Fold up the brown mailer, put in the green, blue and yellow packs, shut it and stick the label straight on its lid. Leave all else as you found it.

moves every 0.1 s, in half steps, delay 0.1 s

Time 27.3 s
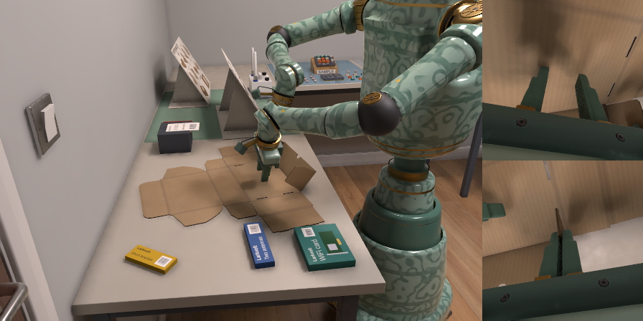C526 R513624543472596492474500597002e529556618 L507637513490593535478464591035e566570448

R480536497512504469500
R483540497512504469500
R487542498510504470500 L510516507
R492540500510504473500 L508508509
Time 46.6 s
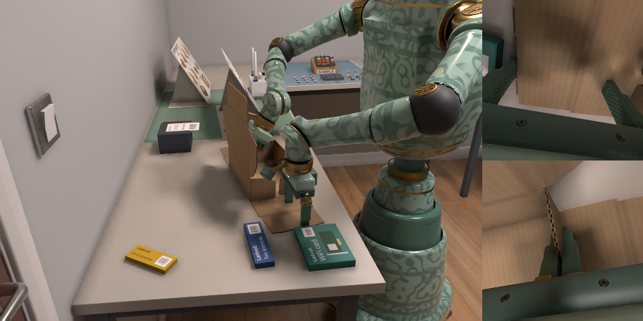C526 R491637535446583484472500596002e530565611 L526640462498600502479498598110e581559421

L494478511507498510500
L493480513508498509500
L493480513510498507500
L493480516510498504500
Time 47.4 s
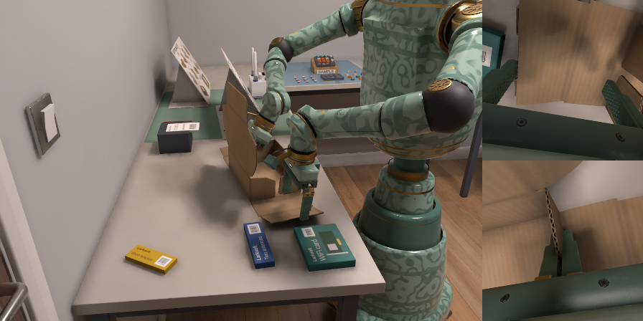C526 R491637536446583485473500596002e530565611 L525632463491599509475489596110e585556417

L480468528511498494500
L479468532509500494500
L480474531504500496500
L486484520
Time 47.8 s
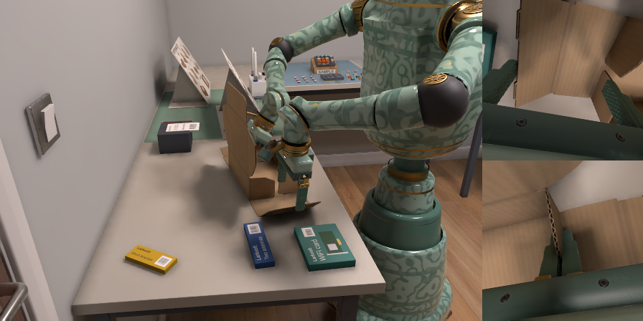C526 R491637536446583485474500596002e530565611 L522627467495599513473486595110e581554419

L494494508501500499500
hold
hold
hold
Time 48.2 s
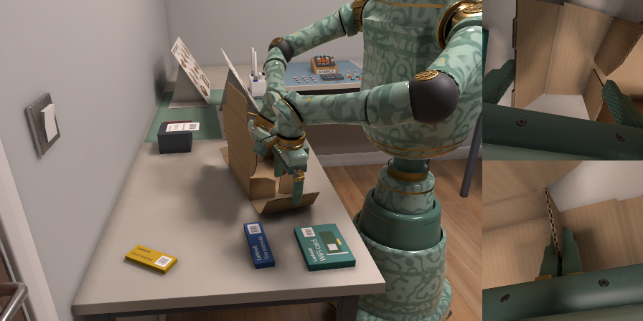C526 R491637536446583485473500596002e530565611 L521625469497599513472487595110e579553421

L493534484486502497460
L489562469473502493460
L492550477480500494460
L497518491493500499460
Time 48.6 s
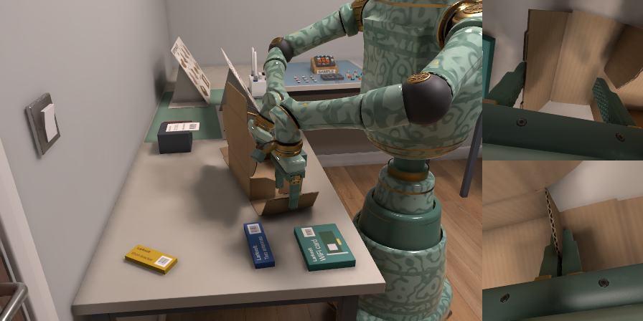C526 R491636536446583485473500596002e530565611 L520631466499600504473496596071e576555424

L499504499499500501460
L500502500500500500486
hold
hold
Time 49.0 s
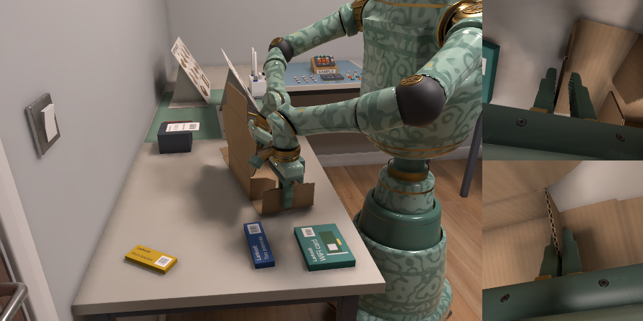C526 R491636536446582484473500596002e530565611 L519633465500600500472500596018e575556425

L499500501
hold
hold
L500500500500500500482
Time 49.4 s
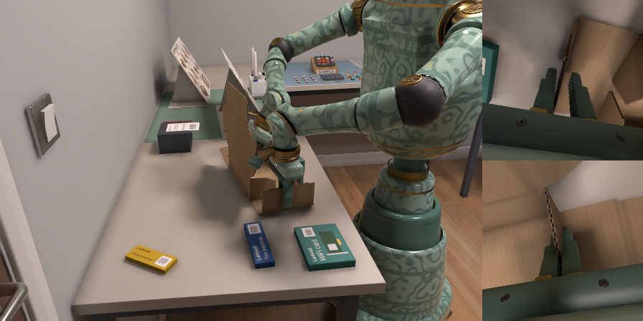C526 R491636536446582484473500596002e530565611 L519633465500600500472500596018e575556425

hold
hold
hold
L499496501
L497474506
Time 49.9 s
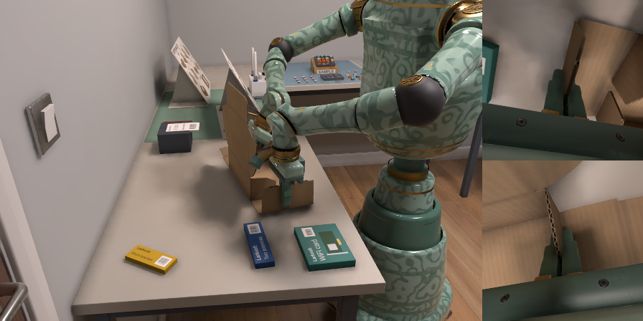C526 R491636536446582484473500596002e530565611 L519633465500600501472499596002e575556425

L496450513
L491440523
L491442531
L488450542
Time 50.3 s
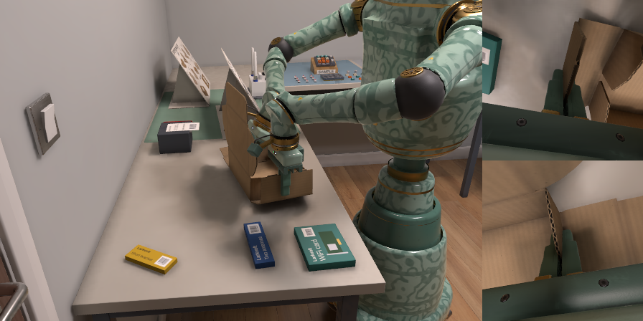C526 R491636536446583484473501596002e530565611 L518624468500600501472499596002e573550425

L485458551
L481468558
L483478556
L490490538
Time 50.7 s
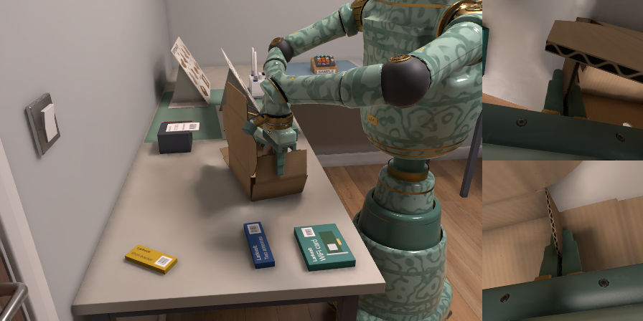C526 R491636535446582483472501596002e530565611 L515616479500600500472500596002e566547432

L496496516501502501500
hold
hold
L499464476510502507540
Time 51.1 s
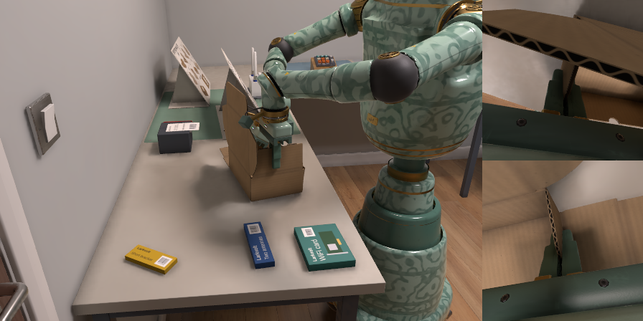C526 R491636535446582483472501596002e530565611 L514615482500600500472500596002e565546433

L498434449520502514540
L509444421524502516530
L520478407523502514500
L525504400523502511500
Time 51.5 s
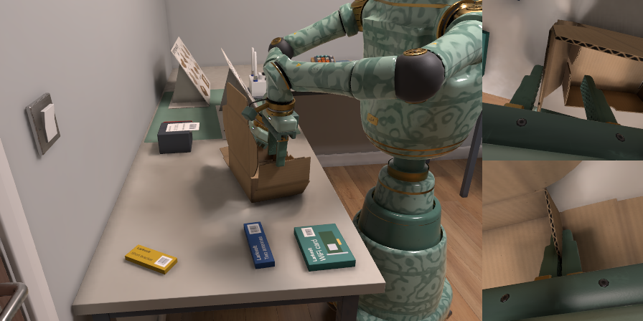C526 R491636535446583484472500596002e530565611 L515606473493599511473487596050e575544422

L526518401521502510500
L526530404524502510500
L523538412527502510500
L516552442530502510500
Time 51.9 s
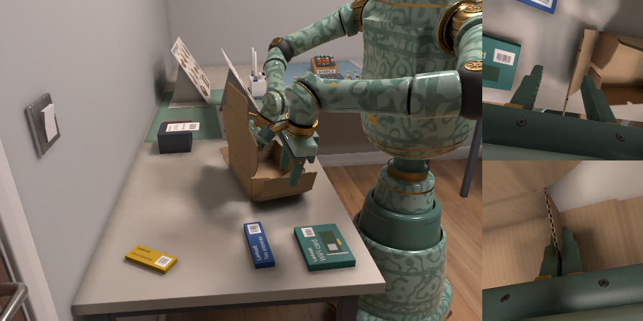C526 R491636535446583484472501596002e530565611 L520609452485595528477469592050e595548409

L506564480532502510500
L491562525534502512500
L483550562534502512500
L474528590527502510500e474538522
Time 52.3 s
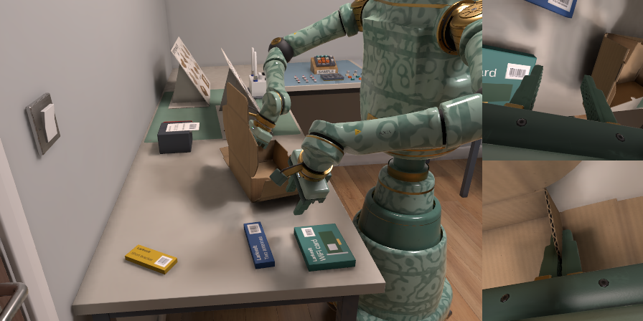C526 R491636535446583484472501596002e530565611 L522621447479584549481447583050e602556408

L471510604520502509500e467528524
L471502604514502506500
L474500593507502504500
L478496580500500503500
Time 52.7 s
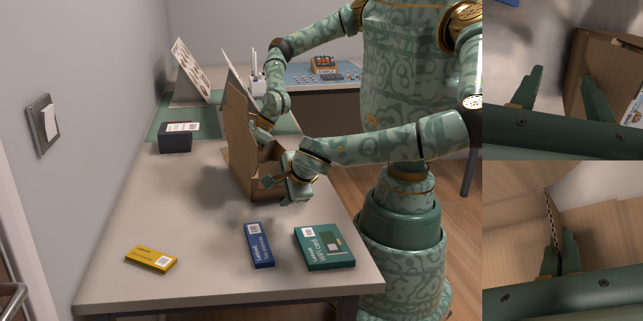C526 R491636535446583484472500596002e530565611 L516625467475574562486433573050e596563413

L483492571491500503500
L487494552482498501500
L490492538476498501500
L493498532475496503500
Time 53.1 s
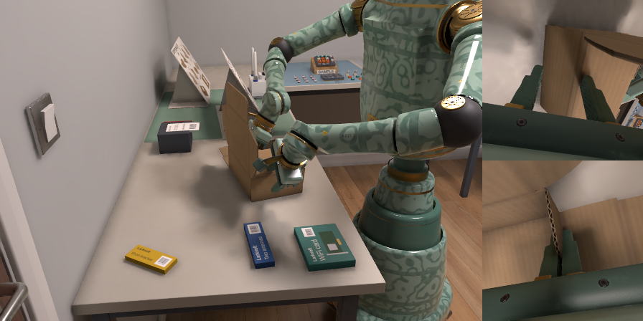C526 R491636536446583485473500596002e530565611 L512623481472578557486438578049e588561418

L493500527472496503500
L493498521472496505500
L494498517472494505500
L496506510469492505500
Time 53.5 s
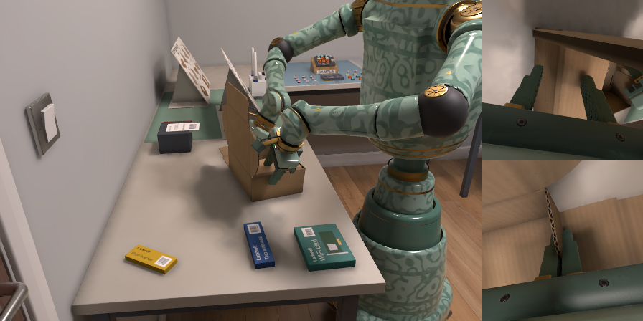C526 R491636536446582484473500596002e530565611 L510622487469586540486454588050e581558421

L499514504467492507500
L500518500467492507500
L499518499467492507500e469496528
L500522497467490507500
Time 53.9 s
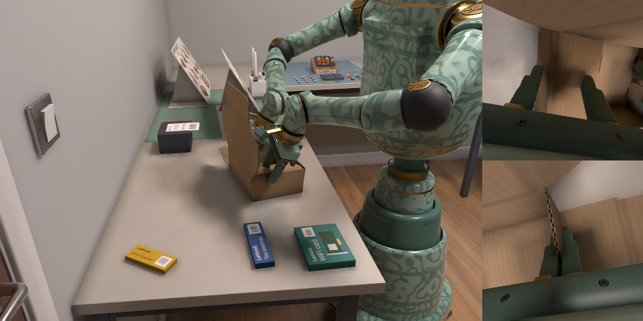C526 R491636536446582484472500596002e530565611 L510624488463591518482474595050e576557425

L501526496466488505500
L503530494466488503500
L504534490467488498500
L509538480469486494500
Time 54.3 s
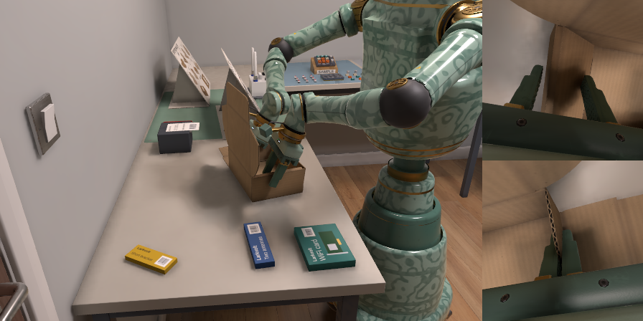C526 R491636536446582484473500596002e530565611 L510629487459591496476493597050e571559431

L512536472473486490500
L512524466482492493500
L510510465490496499500
L510502465494498503500
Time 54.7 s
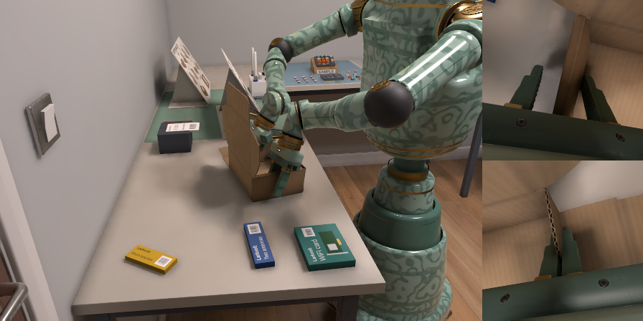C526 R491636536446582484472500596002e530565611 L512635483465590476468512594050e567561437

L509498469497500506500
L506498472497500506500
L507498470
L506498477
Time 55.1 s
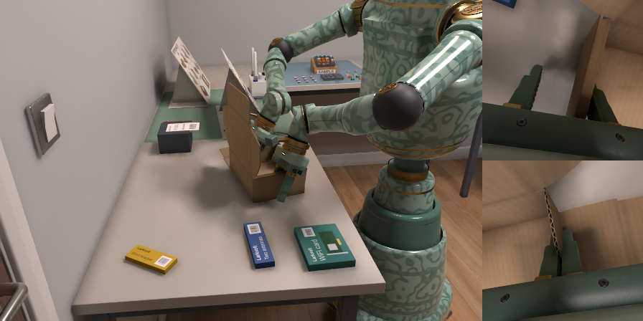C526 R492636534446583482470501596002e530565611 L514635477461589475467512594052e570561433

hold
L503500486
L503500486494498500500
hold
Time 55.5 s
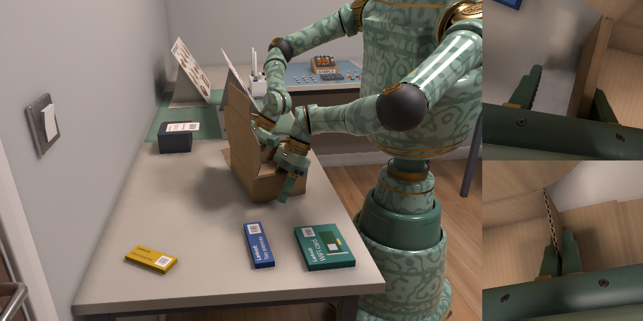C526 R492636533447583481469502595002e530565611 L514635476461589475467511594052e571561432

L503502486
L503504486
L502512487493498510500
L501520490489498520500e506520506
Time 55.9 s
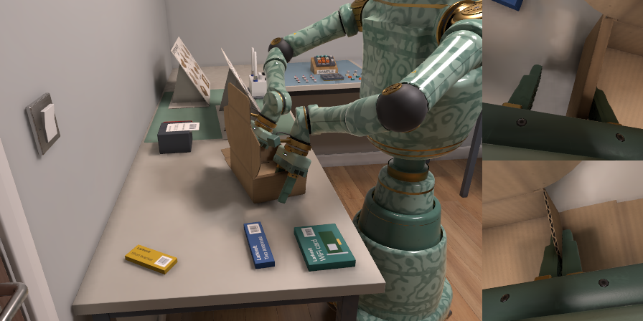C526 R492636533447583481469502595002e530565611 L514635476460588475467512594052e571561432

L503524497490498518500e501520510
L503530503491498511500
L506530503491500508500
hold
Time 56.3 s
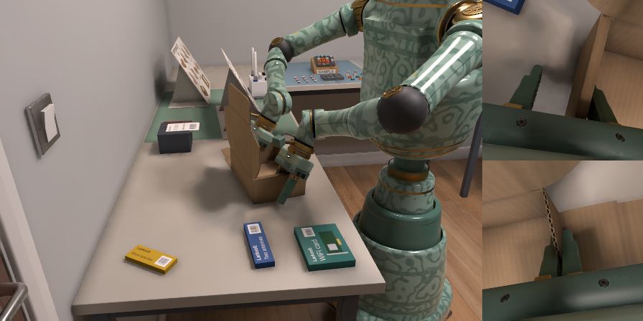C526 R492636534447583482469501595002e530565611 L514636476452583473465510593051e572563432

hold
hold
L506528500
hold
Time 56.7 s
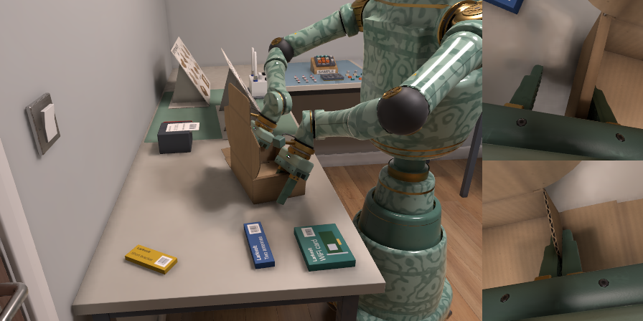C526 R492636534447583482469501595002e530565611 L514636476452584474465509593050e572563432

hold
hold
hold
hold
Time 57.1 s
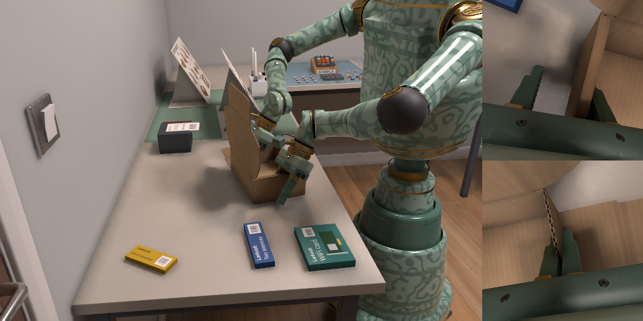C526 R492636534447583482469501595002e530565611 L514636476452584474465509593050e572563432

hold
hold
L508518500493500499500
L510510499496500490500
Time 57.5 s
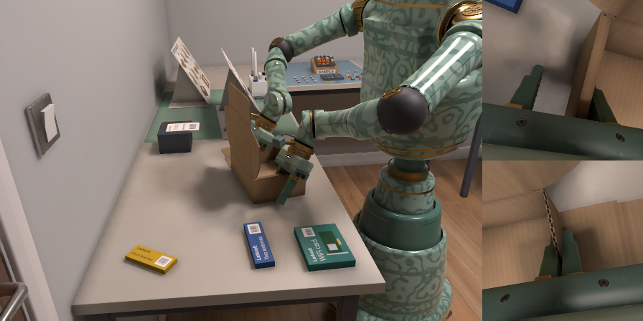C526 R492636534447583482469501595002e530565611 L514636476452584473465510593050e572563433

L509502497496500487500
L507492496499500487500
L506488489497500491500
L506490483497500497500
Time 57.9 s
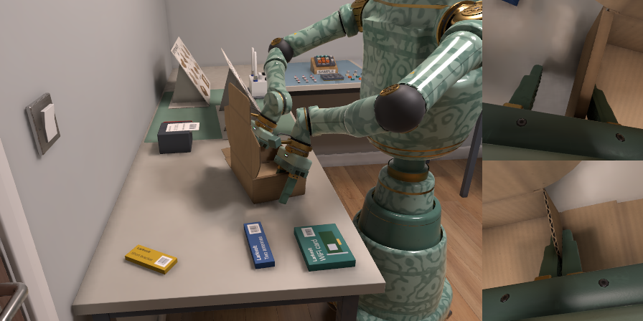C526 R492636534447582481469502595002e530565612 L515636477462589475467512594051e571561432

L506494480496500501500
L506496480
L504498484496498501500
hold
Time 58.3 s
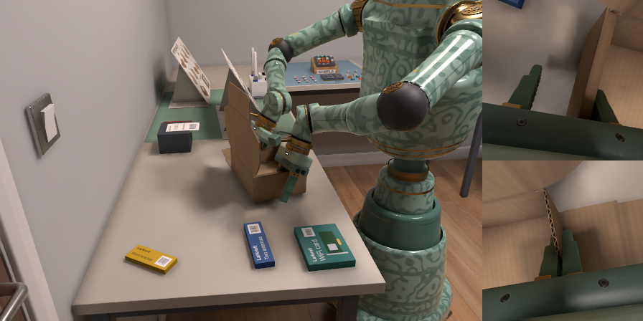C526 R493636533447582479468504595002e530565611 L516634475461589475467512594053e572560431

hold
L504510487494498506500
L503518489493498513500
L503522492490498515500
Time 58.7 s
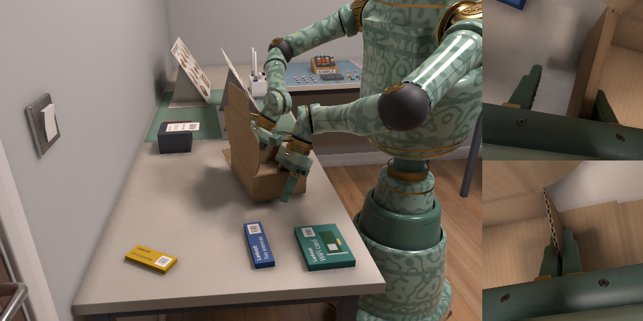C526 R493636533447582479468503595002e530565611 L516635475459588475467511594053e572561431

L501520496489498517500
L503522500490498513500
L503528503491498508500
L504528504
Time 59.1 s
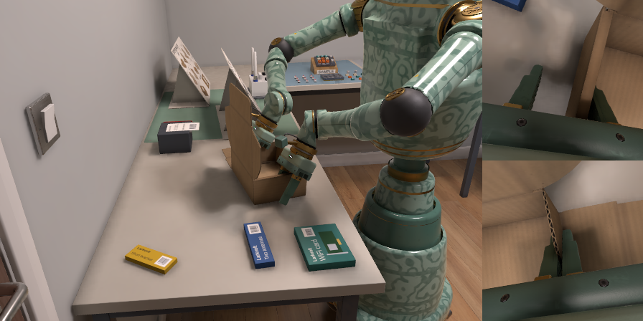C526 R493636533447583481468501595003e530565611 L515636476452584473466510593051e573563432

L504526501
hold
hold
R493504504503508503540 L501518507497504511460e503512506
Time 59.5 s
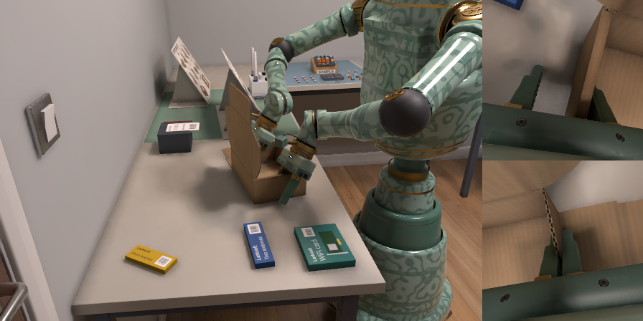C526 R493636534447582481469501595002e530565611 L515636476452584474466510593050e573564432

R503494497503508503540 L497512517503508517460e507508499
R527464499501504501540 L494504523507510518460
R545436509500502500540 L489502511504508518483
R535426530503502492540 L491500508500506514500
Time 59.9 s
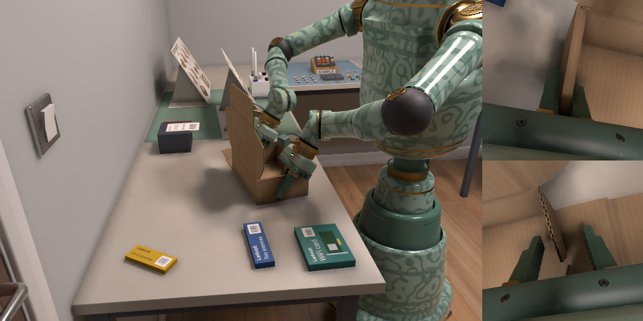C526 R496632534446582484471500596066e530564611 L515636480446582483471501596009e574563430

R522436548506500480530e493444547 L496502504
R515454555507500473500 L506504494497504508500
R518472552507502468500 L516506485499506507500
R529486547509506463500 L528508475499510504500
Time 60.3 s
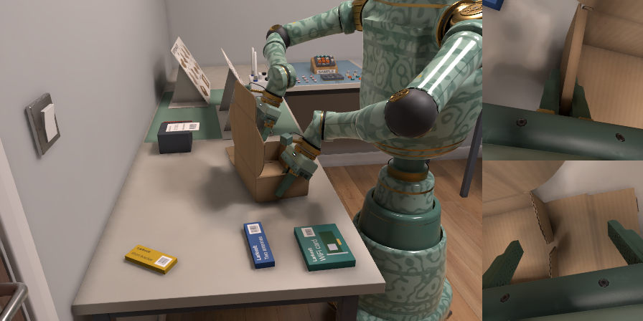C526 R502620545460591487472501596110e529553622 L516635480442580485474499597009e576563428

R542498537509506463500 L534508472499512504500
R556518529507506465500 L538508471499512504500
R568538523507508465500 L541508468499512504500
R573554517506508463500 L540508469499512504500
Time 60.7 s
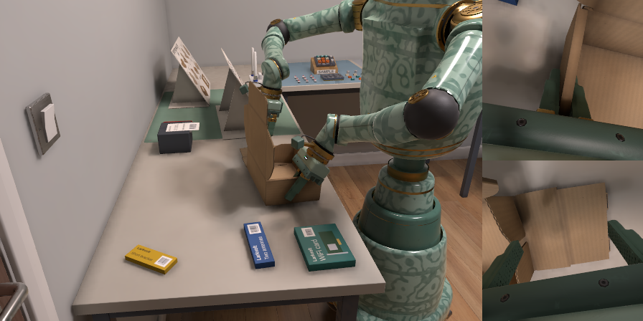C526 R513623552484599494477502597110e530552625 L523635474441580489482500598009e584561420

R575558510506506466500 L537508472500512506500e538490468
R564538499503506477500 L533508476500510503500
R548514489500506492500 L527508479499508504500
R528502489 L516506487500506506500
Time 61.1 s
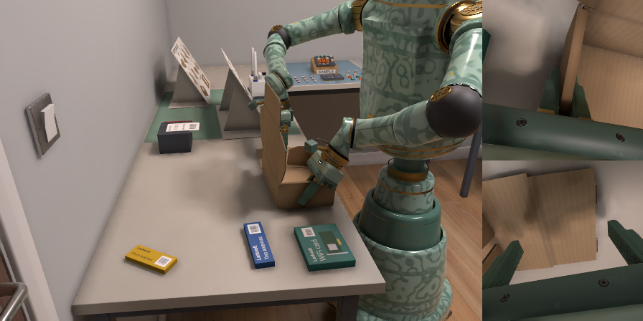C526 R525632553500600496481504598110e531556624 L529635470441580493488499599009e589558415

R511500494500502500500
hold
hold
R499522501
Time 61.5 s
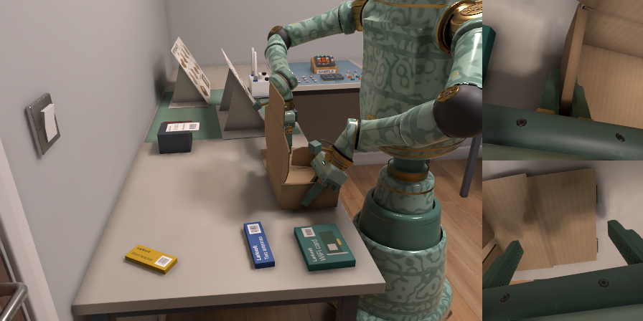C526 R527632552500600496483504598110e531556623 L531635469440580494489499599009e591557414

R497544500
R499544499
R499530496
R502516484
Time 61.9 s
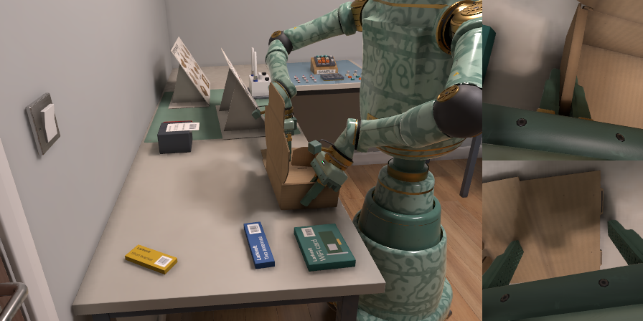C526 R526639551501600496483504598110e532560622 L531635469441580494489500599009e591557414

R503510477
R503508477
R503504486
R501496493500498506500
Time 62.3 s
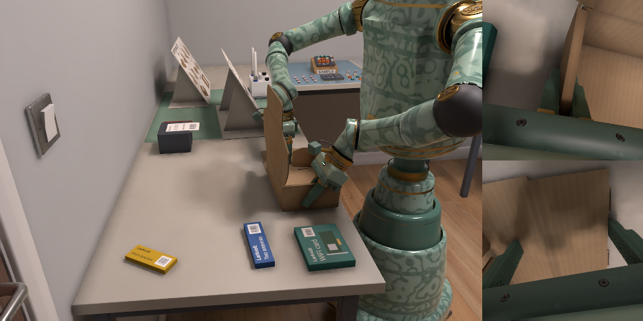C526 R527639549500600497483503598110e531561619 L531635468442581494489500599009e591557414

R503488492497500511500
R501482490496502510500
R500480489491502506500
R500480489490502504500
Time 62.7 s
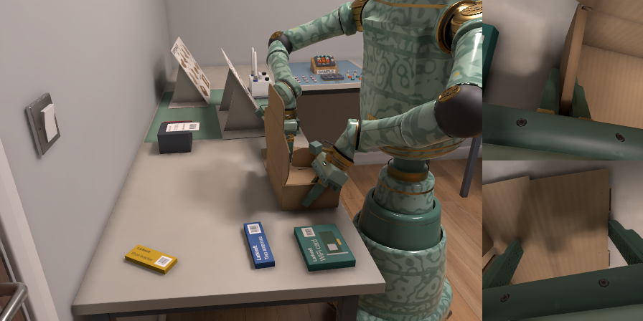C526 R527637548494600495483504599110e531561620 L531635468441580493489500599009e591557414

R500480489490504501500
R500478486490502499500
R500478486490502496500
R502480484490502496500
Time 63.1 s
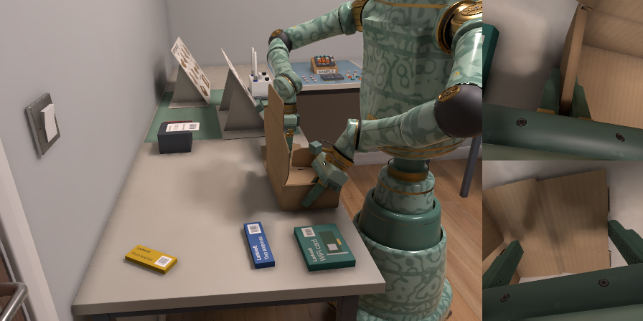C526 R526633547494599490486509599110e531559623 L531635468441580493489500599009e591557414

R502480484490500493500
R502474479492502491500 L497504506
R502468470492504491500
R503468466494502491500
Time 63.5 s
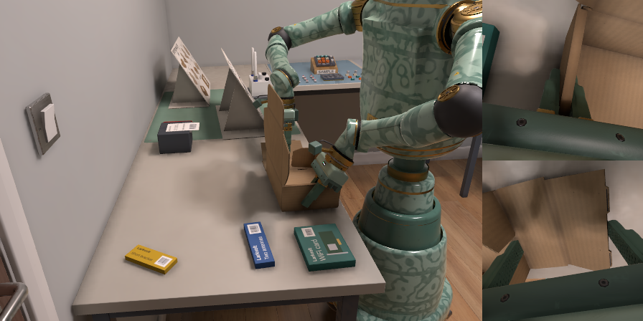C526 R526629546498599487489513599110e531557623 L531635468441581493489501599009e591557414

R503474466499500493500
R502486479
R500494489
hold
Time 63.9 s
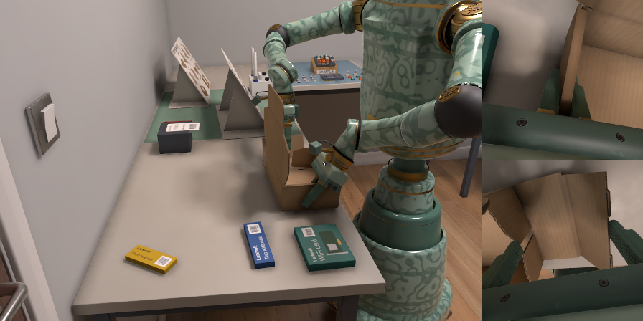C526 R527624541501599487489513599110e529555619 L531635468441581493489500599009e591557414

hold
hold
R494534514513500502460
R488562528527500502460
